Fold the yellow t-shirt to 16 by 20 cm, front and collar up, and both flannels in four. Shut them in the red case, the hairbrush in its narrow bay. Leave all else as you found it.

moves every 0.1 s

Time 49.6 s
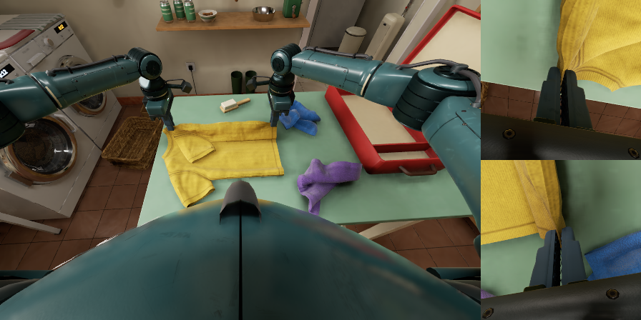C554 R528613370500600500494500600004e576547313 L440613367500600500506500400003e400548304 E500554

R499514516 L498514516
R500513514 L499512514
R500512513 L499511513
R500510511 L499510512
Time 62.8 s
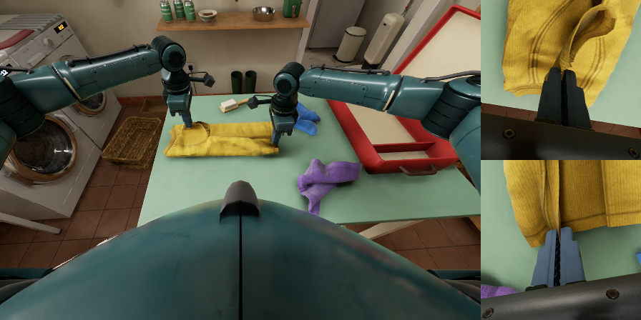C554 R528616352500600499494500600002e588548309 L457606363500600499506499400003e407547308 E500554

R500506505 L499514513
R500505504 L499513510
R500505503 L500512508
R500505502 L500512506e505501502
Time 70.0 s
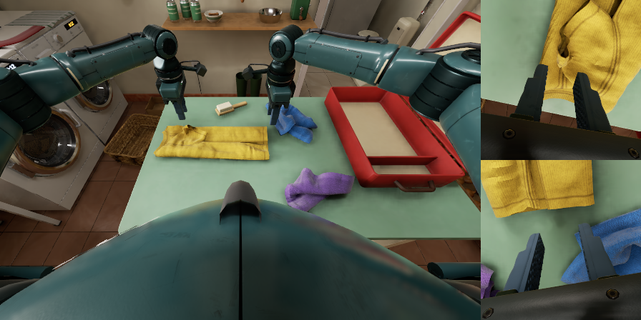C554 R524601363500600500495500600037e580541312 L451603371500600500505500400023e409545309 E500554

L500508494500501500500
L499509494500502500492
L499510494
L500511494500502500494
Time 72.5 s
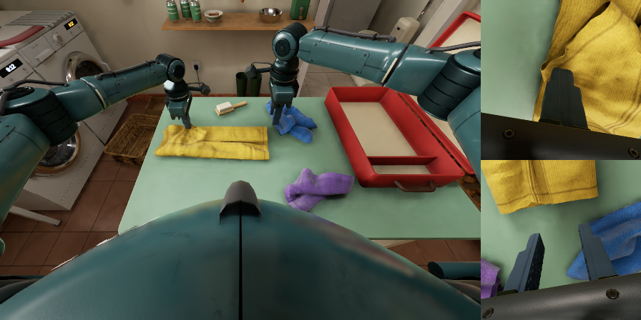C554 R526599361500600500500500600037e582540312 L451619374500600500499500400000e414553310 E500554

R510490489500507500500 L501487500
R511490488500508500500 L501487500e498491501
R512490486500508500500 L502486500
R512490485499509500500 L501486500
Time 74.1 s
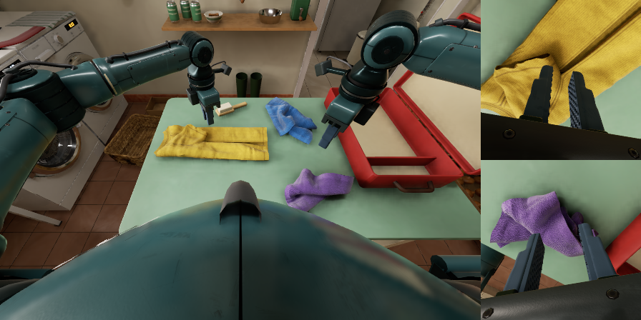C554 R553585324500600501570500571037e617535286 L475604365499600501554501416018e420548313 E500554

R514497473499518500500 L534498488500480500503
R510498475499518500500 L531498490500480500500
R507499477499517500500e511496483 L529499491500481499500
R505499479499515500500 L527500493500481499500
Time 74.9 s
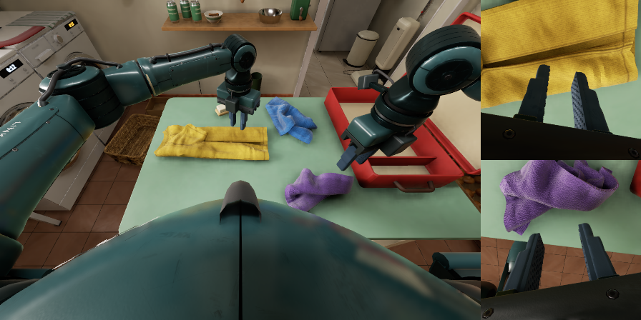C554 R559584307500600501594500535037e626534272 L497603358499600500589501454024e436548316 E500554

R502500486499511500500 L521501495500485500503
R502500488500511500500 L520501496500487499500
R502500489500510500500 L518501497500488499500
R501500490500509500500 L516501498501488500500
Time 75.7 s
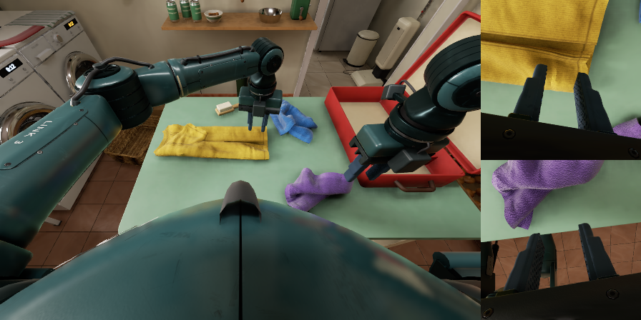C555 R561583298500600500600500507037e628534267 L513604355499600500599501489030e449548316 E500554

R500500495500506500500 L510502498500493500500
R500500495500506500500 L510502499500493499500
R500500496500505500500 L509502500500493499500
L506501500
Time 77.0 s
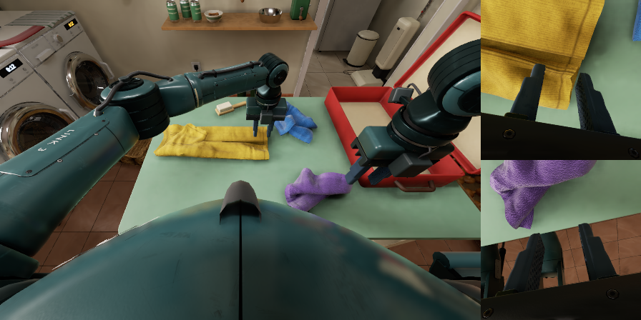C554 R560584296500600500600500499037e629534265 L517614357500600500600500499033e456552314 E500554

L500522501
L500519500
L500516500
L500511500
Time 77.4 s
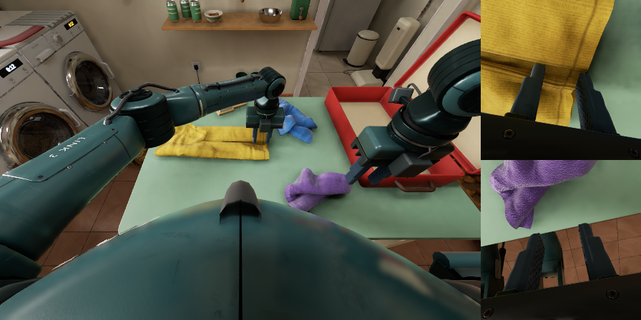C554 R560584296500600500600500499037e629534265 L517621358500600500600500500033e457556313 E500554

L500506500
hold
L500500500500500500497
L500500500500500500496
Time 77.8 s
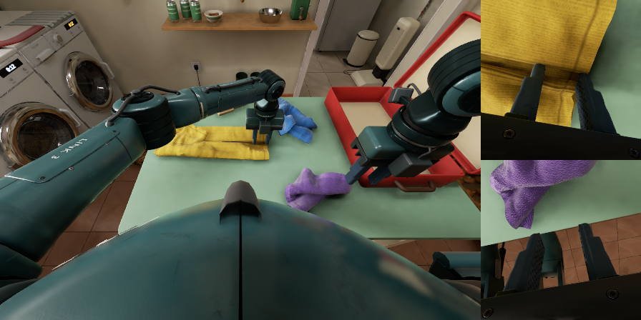C554 R560584296500600500600500499037e629534265 L517622358500600500600500499029e458557313 E500554

L500500500500500500508
L500500500500500500503
hold
hold
L500501500
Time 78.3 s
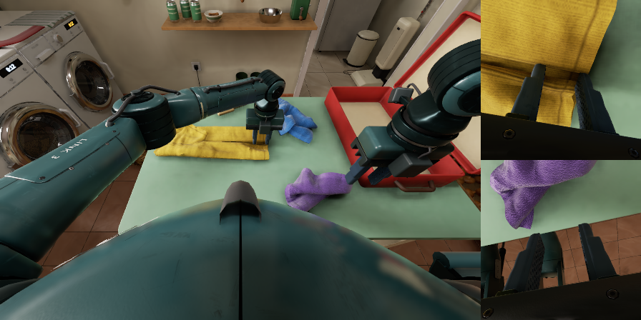C554 R560584296500600500600500499037e629534265 L517622358500600500600500499032e458557313 E500554

L500502500
L500503500
L500503500
L500503500
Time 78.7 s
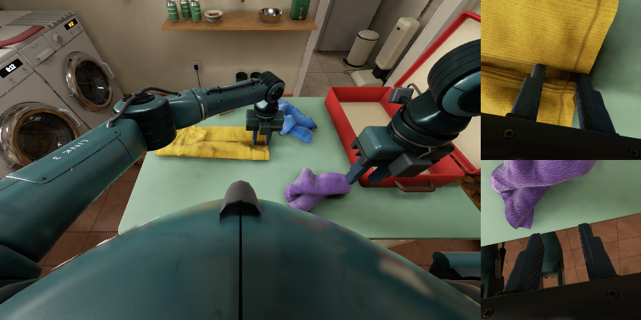C554 R560584296500600500600500499037e629534265 L517624358500600500600500499032e458558313 E500554

L500503500
L500504500
L500504500
L500504500
hold
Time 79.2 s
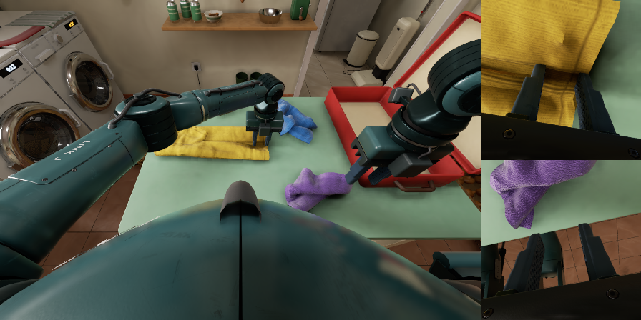C554 R560584296500600500600500499037e629535266 L517624358500600500600500499032e458558313 E500554

hold
hold
L499503500500500500494
hold
L498504500500500501496
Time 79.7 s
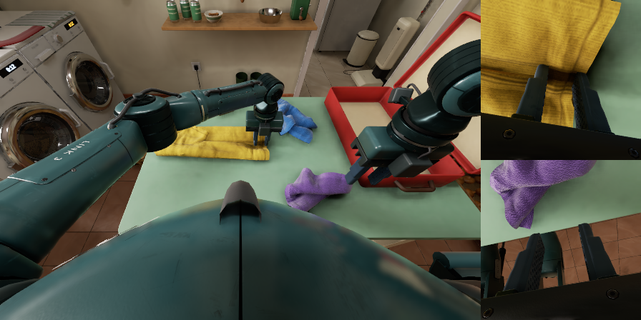C554 R560584296500600500600500499037e629535266 L517624358500600500600500499023e458558313 E500554

L497503500
L497503500500500500495
L496504500
L496504500500500501496
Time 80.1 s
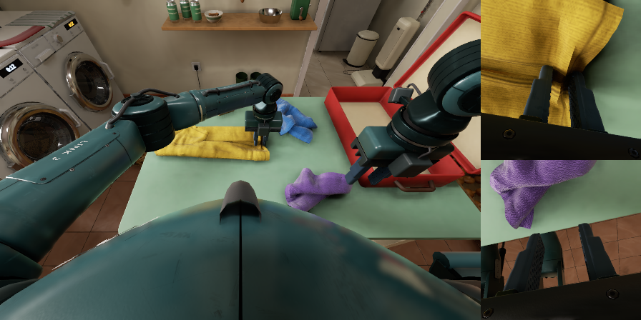C554 R560584296500600500600500499037e629535266 L516624358501600501600499499018e457558313 E500554

hold
L497504499500500501495
L496504499
R500500500 L496504500499500500497
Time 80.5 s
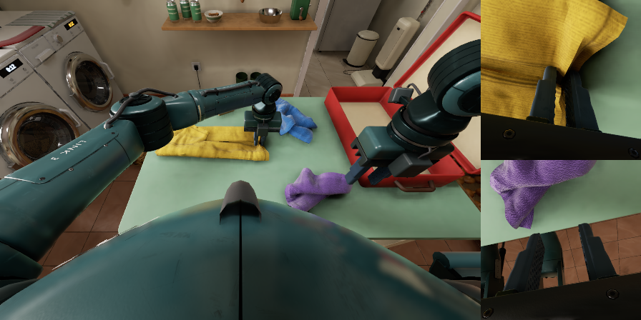C554 R560584296500600500600500499037e629535266 L516624358500600501600500499008e456558313 E500554

L496503500
L497504500500500501497
L497504500
L497504500
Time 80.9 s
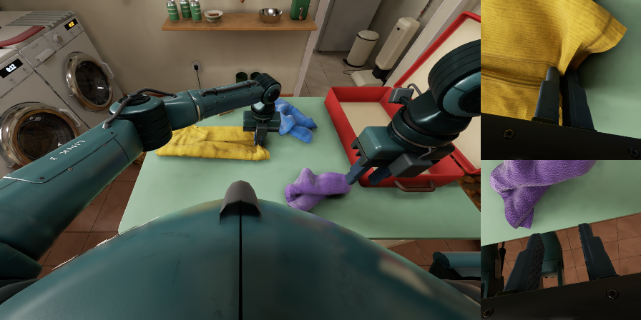C554 R561584296500600500600500499037e629535266 L515624358500600501600500499005e456559313 E500554

L496504500
hold
L497504500499499500490
hold
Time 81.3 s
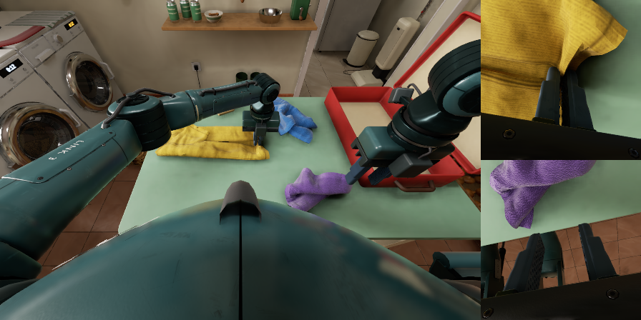C554 R561584296500600500600500499037e629535265 L514624358500600500600500499005e455559313 E500554

hold
L498504500500500501500
L499499500500500500500
L498496500
L497493500500500501500
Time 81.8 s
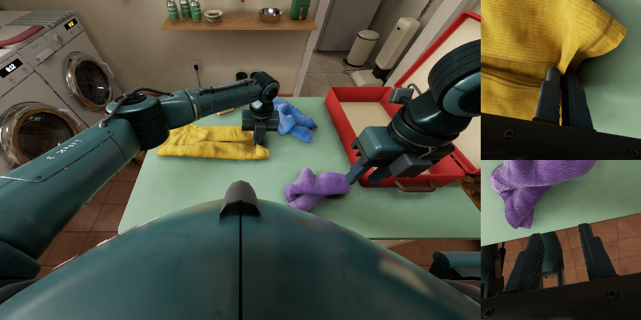C555 R561584296500600500600500499037e629534265 L514623358500600500600500499005e454558313 E500554

L497490500
L498488500
L497487500
L496486500
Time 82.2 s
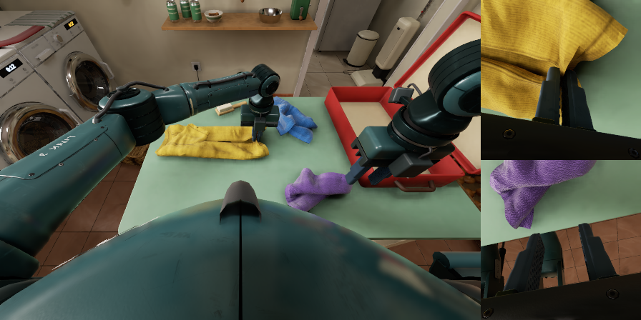C554 R561583296500600500600500499037e629534265 L513618358499600501600501499005e452556314 E500554

L495484500
L495483500
L494482500
L492481501
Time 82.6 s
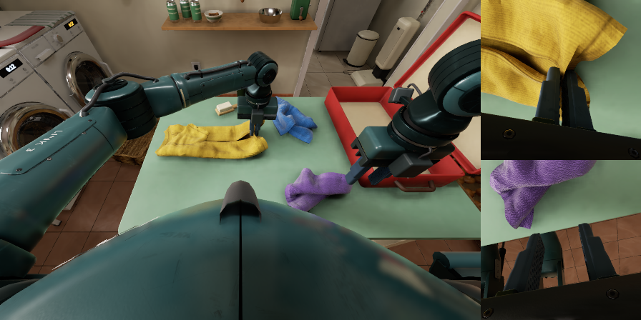C554 R561584296500600500600500499037e629534265 L510612358499600501600501499005e449553315 E500554

L490480501499500499500
L487479500499500498500
L484479500500500497500
L482479500500499497500e475490501
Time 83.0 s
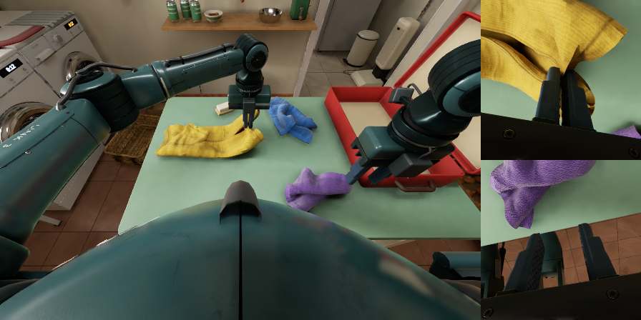C555 R561584296500600500600500499037e629534265 L505603358502600500600498499005e442550316 E500554

L480480500499499497500e476488501
L479482500499500497500e475492499
L477484501500500497500
L476485501500500496500
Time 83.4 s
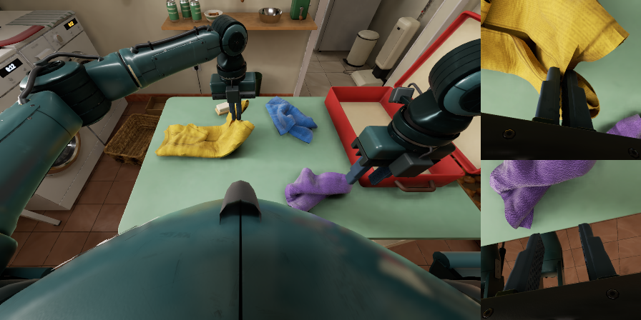C555 R561583296500600500600500499037e629534265 L496594358507600500600493500005e431546316 E500554

L476487500499500496500
L476490500499500496500
L476494500500500496500
L477496500500500496500
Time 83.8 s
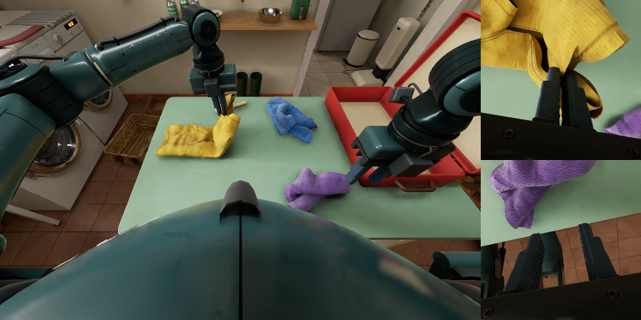C554 R561583296500600500600500499037e629534265 L485590358513599500599487499004e420546313 E500554

L479498500500500496500
L482499501500500496500
L483499501500500497500
L484500500499500497500
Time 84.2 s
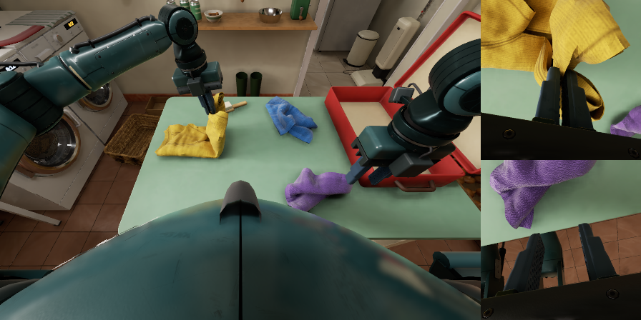C554 R561583296500600500600500499037e629534265 L477589358518598500598482499004e412547310 E500554

L485500500499500497500
L486500500500500497500
L488499500
L489500500500500498500
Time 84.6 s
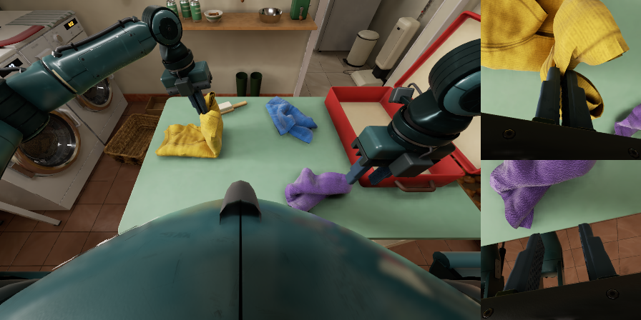C554 R561583296500600500600500499037e629534265 L472589359522598500598478499004e406548308 E500554

L490500500
L492500500500500498500
L496500500500500499500
hold
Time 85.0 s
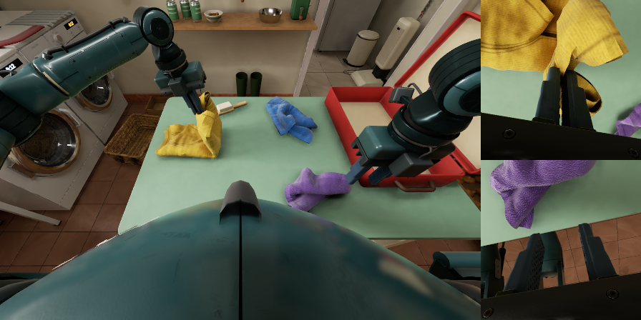C554 R561583296500600500600500499037e629534265 L468589359524597500597476499004e404549306 E500554

hold
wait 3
L497500500500500499500
L493501501500500498500
L489502501500500497500e491499495
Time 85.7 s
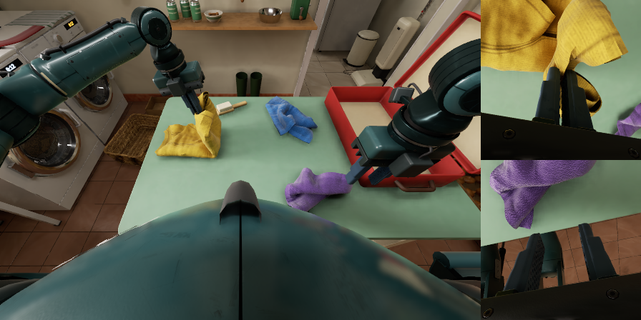C554 R560583296500600500600500499037e629534265 L467589359524597500597476499004e402549305 E500554

L489503500
L488503500500500497500
L487504500500500497500
L484505501500500496500
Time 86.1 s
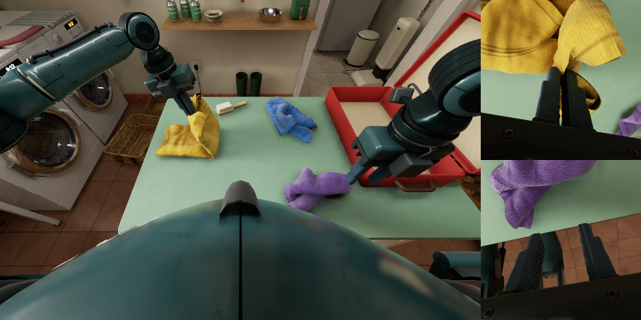C554 R560583296500600500600500499037e629534265 L463590359528596500596472499004e398550303 E500554

L483507501499500496500
L482509501499500496500
L483510500500500495500
L482513500500500495500
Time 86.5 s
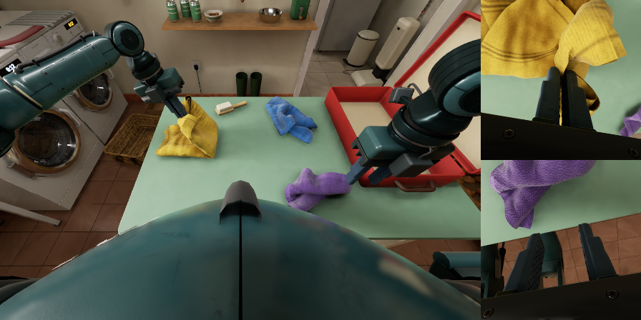C555 R561583296500600500600500499037e629534265 L455594359533594499594467499004e393552298 E500554

L482516500500500496500
L483518501500500496500
L484519500500500496500
L485520500500500496500
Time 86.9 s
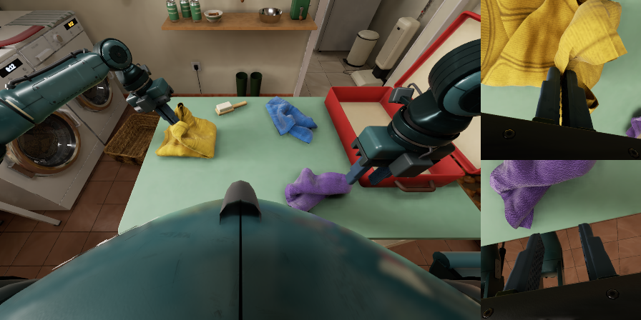C554 R561583296500600500600500499037e629534265 L447601359540592499592460499004e389556294 E500554

L486520500500500496500
L489518501500500496500
L491516501500500496500
L492515500500500497500
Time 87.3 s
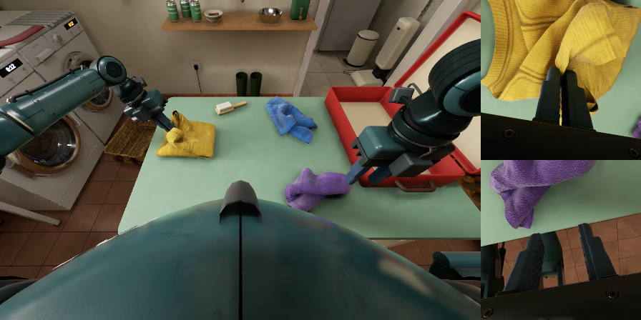C554 R561583296500600500600500499037e629534265 L442609360545589499589455499004e388560291 E500554

L493514500500499497500
L495512500500499497500
L496510500500500498500
L496509500500500498500
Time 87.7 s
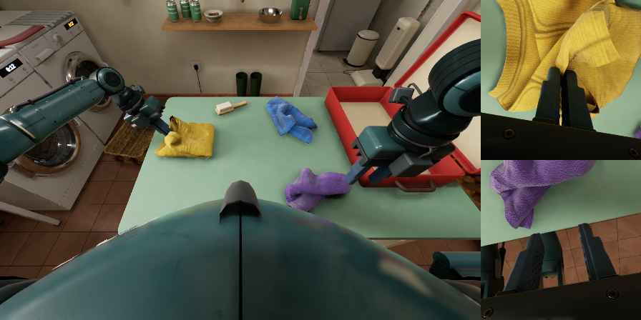C554 R561583296500600500600500499037e629534265 L440615360549587500587451500004e387562290 E500554

L497508500500500498500
L498505500
hold
hold
L500500500
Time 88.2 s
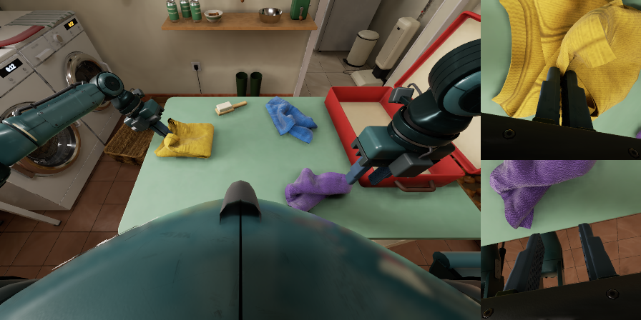C554 R561583296500600500600500499037e629534265 L439617360550587500587450500004e387563289 E500554

L500500500500500500508
hold
L499500500500500500510
L498500500500500500505
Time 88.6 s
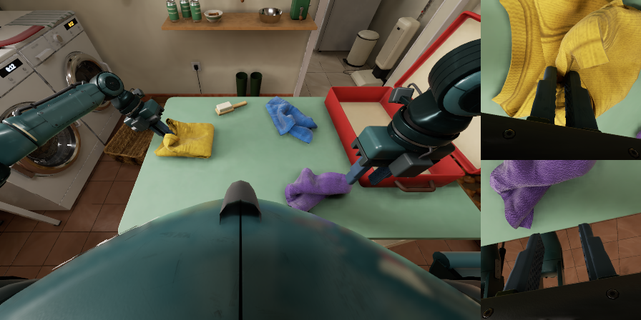C554 R561583296500600500600500499037e629534265 L439617360550587500587450500010e388563289 E500554

L497499500
L497499500500500500503
L496499500500500500510
hold
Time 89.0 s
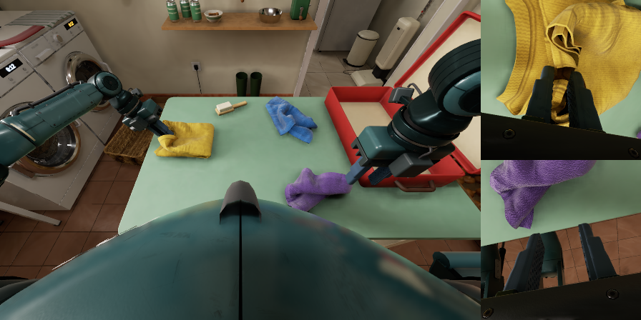C554 R561583296500600500600500499037e629534265 L437616360550587500587450500020e387563289 E500554

L498499500e499496501
hold
hold
L500501500
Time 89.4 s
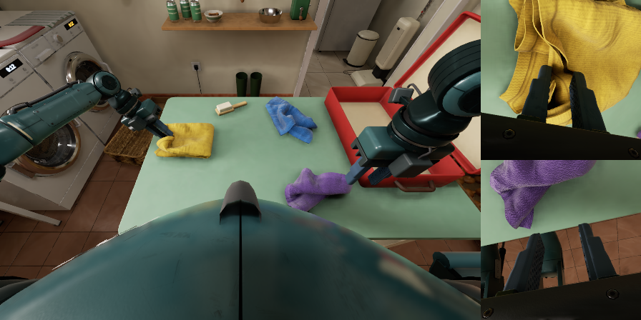C554 R560584296500600500600500499037e629534265 L437616360550587500587450500020e387562289 E500554

hold
hold
L495500500
L490499500
